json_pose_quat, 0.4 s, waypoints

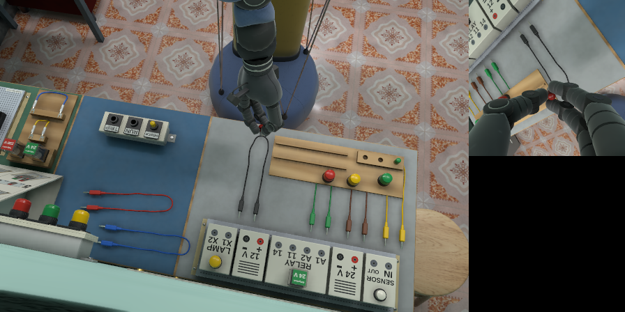R 633 -6 138, 30 13 -95, -66 -69 -30, 0, tips 0 -9 177, 15 12 178, -15 9 178. Base. Camera 1008 -26 949, -34 -5 -94, -9 100 -2
{"arm": {"position": [0.633, -0.006, 0.138], "rotation": [0.117, -0.911, 0.378, -0.115], "gripper": 0.000, "thumb": [0.000, -0.009, 0.177], "index": [0.015, 0.012, 0.178], "middle": [-0.015, 0.009, 0.178]}, "base": [0.000, 0.000, 0.000]}

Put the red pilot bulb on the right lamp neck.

{"arm": {"position": [0.624, -0.156, 0.136], "rotation": [0.080, -0.913, 0.379, -0.124], "thumb": [0.000, -0.008, 0.176], "index": [0.015, 0.010, 0.178]}}
